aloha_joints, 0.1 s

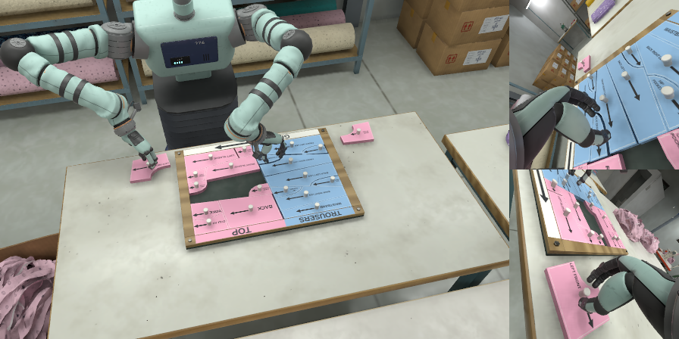R joints 116 87 -108 132 -128 43 -141, 490 -189 30, 0 0 -100, 83 56 0, 27, tips 13 20 104, 20 59 105, 6 59 105. L joints 121 43 -107 78 -124 133 -64, 577 187 53, 1 0 -100, 37 -93 0, 34, tips 13 -17 104, 20 -63 105, 6 -62 105. Torso joints 125. Base. Camera 1397 -29 990, -64 12 -76, 21 98 -1
[2.104, 0.745, -1.863, 1.356, -2.168, 2.315, -1.119, 0.42, 0.013, -0.017, 0.104, 0.020, -0.063, 0.105, 0.006, -0.062, 0.105, 2.023, 1.514, -1.883, 2.300, -2.238, 0.753, -2.458, 0.33, 0.013, 0.020, 0.104, 0.020, 0.059, 0.105, 0.006, 0.059, 0.105, 0.125, 0.000, 0.000, 0.000]

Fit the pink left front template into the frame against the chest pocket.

[2.131, 0.952, -1.905, 1.635, -2.246, 2.154, -1.208, 0.39, 0.013, -0.018, 0.104, 0.020, -0.063, 0.106, 0.006, -0.061, 0.105, 1.988, 1.503, -1.883, 2.293, -2.284, 0.738, -2.425, 0.24, 0.012, 0.023, 0.104, 0.020, 0.054, 0.105, 0.006, 0.054, 0.105, 0.125, 0.000, 0.000, 0.000]
